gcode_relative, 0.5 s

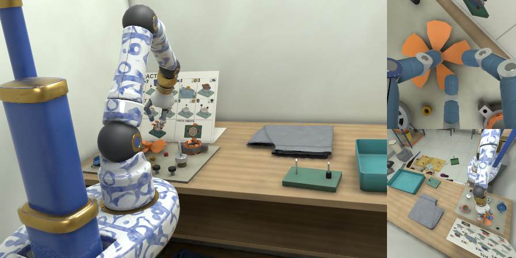R 548 248 124, 17 47 -87, 41 -84 -37, 28, tips 0 -22 146, 19 11 147, -19 11 146. Base. Camera -686 -712 595, 80 52 -32, 51 -85 -10

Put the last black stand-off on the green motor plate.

G91 G1 X-0.3 Y105.8 Z-23.7 A-18.4 B7.0 C-3.5 S27.4
